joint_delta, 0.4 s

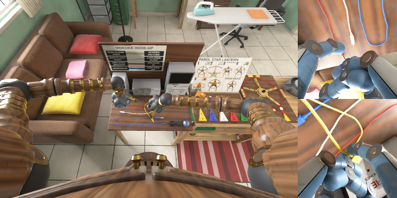R joints 47 55 -123 106 29 -56 66, 564 -29 88, 31 27 -91, 89 25 38, 0, tips 0 21 148, 13 0 180, 0 -24 106, -8 1 178. L joints 50 69 -120 111 55 -73 98, 543 185 150, 5 3 -100, -90 -43 -6, 0, tips 0 -21 147, 20 0 179, 0 25 106, -19 0 179. Torso joints 581. Base. Head 0 60. Camera 104 1 1008, 49 0 -87, 0 -100 0

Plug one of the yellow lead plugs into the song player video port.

R601528466521499525507500t500507491i493500497m500498507r509500495 L430510483495460527421500t500493490i500500500m500501508r500500500 T501 B500500500 E501500
